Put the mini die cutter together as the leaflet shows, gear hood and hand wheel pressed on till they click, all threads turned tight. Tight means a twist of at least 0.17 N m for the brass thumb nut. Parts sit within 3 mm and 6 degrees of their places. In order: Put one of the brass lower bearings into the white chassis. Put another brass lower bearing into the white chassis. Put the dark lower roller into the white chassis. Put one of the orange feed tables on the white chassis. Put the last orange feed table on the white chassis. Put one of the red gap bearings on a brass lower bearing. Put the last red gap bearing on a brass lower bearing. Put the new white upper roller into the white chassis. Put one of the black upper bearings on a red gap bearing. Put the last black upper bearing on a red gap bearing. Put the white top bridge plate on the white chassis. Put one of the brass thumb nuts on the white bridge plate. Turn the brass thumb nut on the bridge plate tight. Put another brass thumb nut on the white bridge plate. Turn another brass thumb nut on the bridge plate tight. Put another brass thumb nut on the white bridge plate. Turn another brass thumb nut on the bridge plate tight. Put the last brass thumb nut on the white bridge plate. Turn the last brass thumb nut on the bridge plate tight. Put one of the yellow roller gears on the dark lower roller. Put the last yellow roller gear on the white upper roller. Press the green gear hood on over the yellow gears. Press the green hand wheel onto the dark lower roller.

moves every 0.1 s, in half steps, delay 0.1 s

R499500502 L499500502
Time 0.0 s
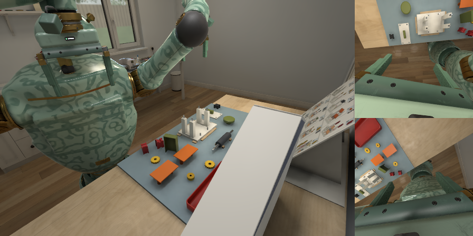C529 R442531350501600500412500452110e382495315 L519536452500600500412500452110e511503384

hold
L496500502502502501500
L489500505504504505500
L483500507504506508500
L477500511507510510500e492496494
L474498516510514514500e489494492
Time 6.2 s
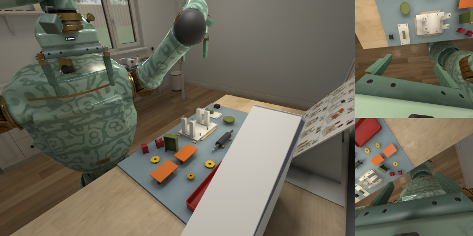C529 R442531350500600500412500452110e382495315 L519536451500600500412500452110e509502384

R497502498496496502500e527530483
R498502499496496502500e537546475
Re544552477
R500498503501502498500e542554479
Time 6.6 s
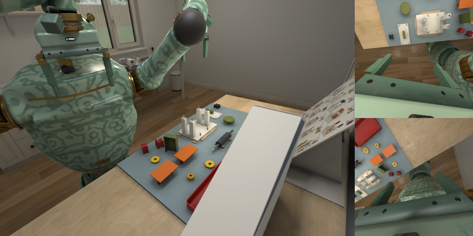C529 R442531349500600498413499450110e386500312 L519536451500600500412500452110e509502384

R502496501504504498500e535544486
R500496503504504498500e521530491
Re511516495
R499500502
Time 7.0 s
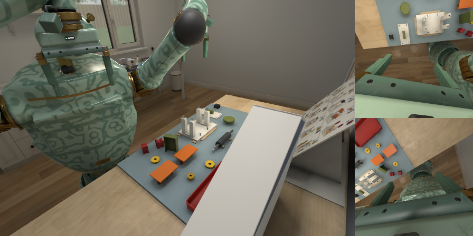C529 R442531350501600500412500452110e393509308 L519536451500600500412500452110e509502384

hold
hold
hold
B501506505
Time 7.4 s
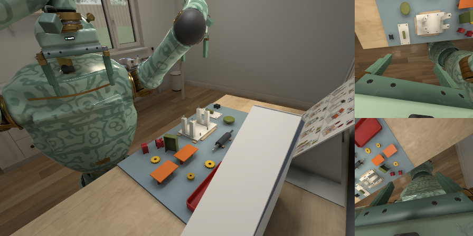C529 R442531350501600500412501452110e394510308 L519536451500600500412500452110e509502384

B503516514
B504529525
B506541536
B507550543
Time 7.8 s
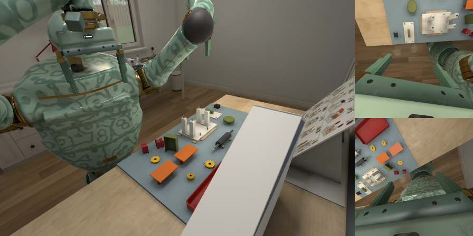C529 R453531355501600500415501448110e404510310 L525536460500600500415500447110e516502390

B507556548
B507559551
B507559552
B507556549
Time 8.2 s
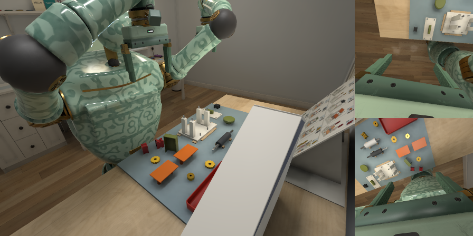C529 R484531374501600500423501436110e439510322 L540536489500600500423500436110e540502416

B507550543
B506541535
B504530526
B502517515
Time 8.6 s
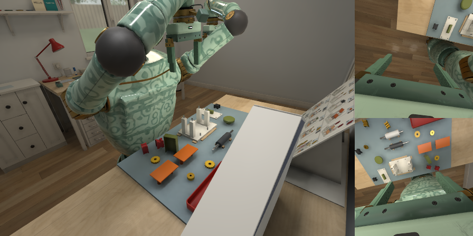C529 R508531393500600500431500428110e471510337 L550536514500600499431499427110e559502444

hold
hold
hold
hold
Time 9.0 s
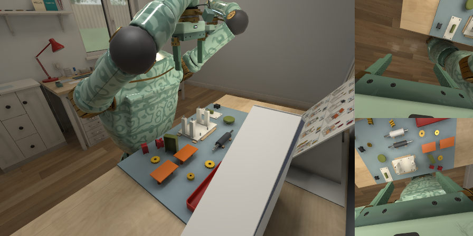C529 R510531396501600500432501426110e478510341 L550536516500600500433500426110e563502450

hold
hold
hold
hold
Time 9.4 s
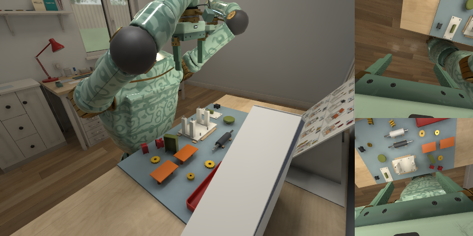C529 R510531396501600500432501426110e478510341 L550536517500600500433500426110e563502449

R500500500
Re501500498 L500500500e501498498
Re500498497 Le502496497
R499500502e500496497 Le502494497
Re500496497 Le501492496
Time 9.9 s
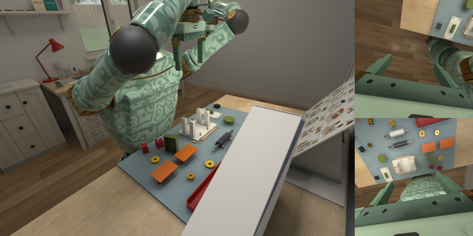C529 R510531396501600500432500426110e478510341 L550536517500600500433500426110e563501449

Re498496496 Le501490496
Re498494496 L500502500e501488496
Re495494497 Le499486494
Re495492497 Le497486493
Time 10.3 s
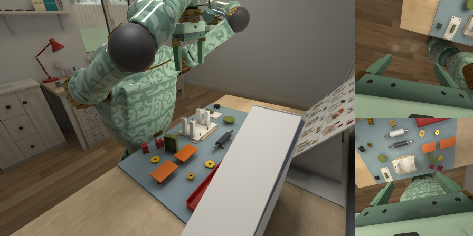C529 R510531396501600500432500426110e477508340 L550536517500600500433500426110e563499449

Re495492497 Le496486495
Re494492498 Le498486496
Re492490497 Le496484495
Re491490499 Le496484495
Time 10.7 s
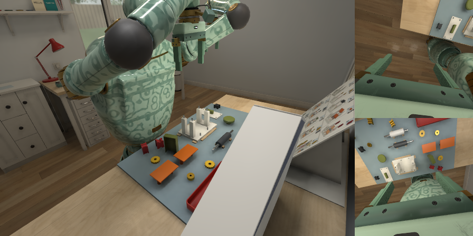C529 R510531396500600500432500426110e476507340 L550536517500600500433500426110e562496448

Re491490499 Le496484495
Re490488500 L500498500e493480495
R499500502e490488500 L500498500e492478494
Re490488500 Le492478494
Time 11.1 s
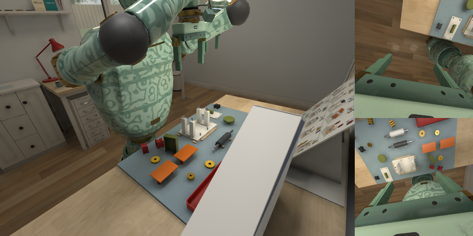C529 R510532396500600500432500426110e474504340 L550536517500600500433500426110e561493447

R499498502e490488500 Le492480497
Re490488500 Le492480497
Re490488500 Le492480497
Re490488500 Le492480497
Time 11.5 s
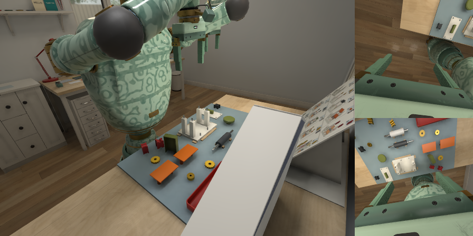C529 R510532396500600500432500426110e472502340 L550536517500600500433500426110e560488446

Re490488500 Le494482498
R499496502e490488500 L500498500e494482498
Re492490501 Le496486499
hold
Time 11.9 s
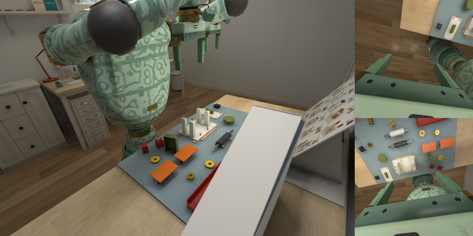C529 R510531396501600500432500426110e470499340 L550536517500600500433500426110e558484445

Re496496499 Le497492500
L498496499
hold
hold
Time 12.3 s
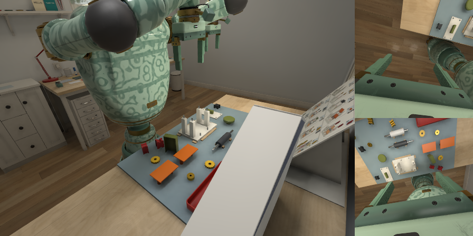C529 R510531396500600500432500426110e470498340 L550536517500600500433500426110e558483445

hold
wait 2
Le496488499
Le482454502
Le465420504
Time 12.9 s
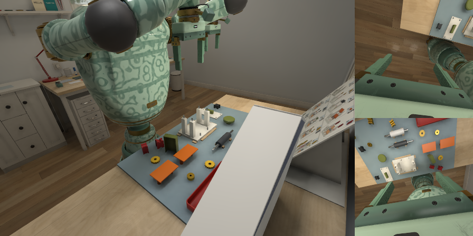C529 R510531396500600500432500426110e470498340 L550536517500600500433500426110e557482445

Le453402508
L499498502e446398518
Le441402527
Le438410535
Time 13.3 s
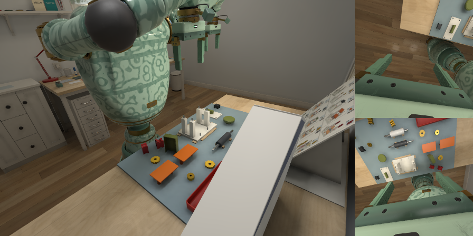C529 R510531396500600500432500426110e470498340 L550536517500600500433499426110e549463447

Le435416542
Le435422549
Le435430557
Le434438561
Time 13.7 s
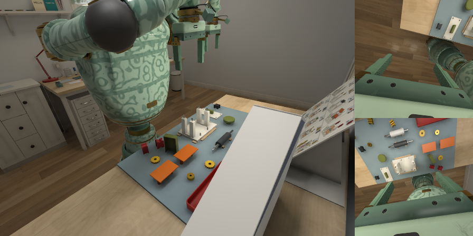C529 R510531396500600500432500426110e470498340 L550536517500600500433499426110e536445456

Le436448565
Le438456569
Le449468562
L499500502
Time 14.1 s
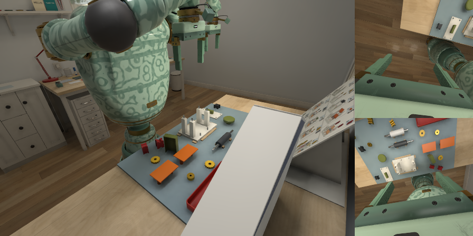C529 R510531396500600500432500426110e470498340 L550536517500600500433500426110e522434469

hold
hold
hold
hold
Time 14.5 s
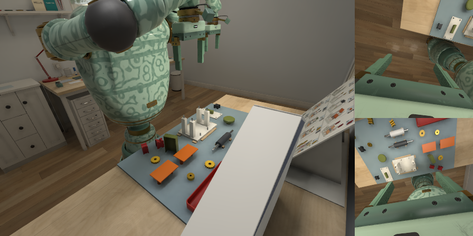C529 R510531396500600500432500426110e470498340 L550536517500600500433500426110e519432474

R484510484501504498500 L506510477500502500497e507506480
R468522462501508498500 L515522452500502500491e521516454
R454534440500512500500 L522532425500504500500e534528426
R445540429500514500500 L527538411498504499494e535538410
